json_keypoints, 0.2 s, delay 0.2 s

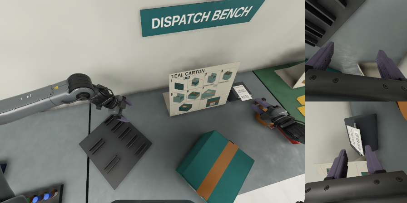R 490 -640 108, 90 22 -37, -36 -8 -93, 40. L 430 143 114, -5 -42 -91, 99 -12 0, 94. Base. Head 0 64. Camera 222 0 687, 44 0 -90, 0 -100 0
{"right": {"points": [381.7, -666.5, 152.2, 500.9, -637.9, 135.7, 479.1, -642.7, 79.7]}, "left": {"points": [435.7, 193.5, 222.9, 486.2, 136.4, 114.1, 373.0, 150.1, 114.2]}, "base": [0.0, 0.0, 0.000], "head": [-0.001, 1.120]}

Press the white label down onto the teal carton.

{"right": {"points": [411.8, -663.5, 137.3, 531.0, -634.5, 120.8, 509.2, -639.3, 64.8]}, "left": {"points": [435.7, 193.4, 223.0, 486.2, 136.3, 114.1, 373.0, 150.0, 114.2]}, "base": [-0.2, -0.1, -0.001]}
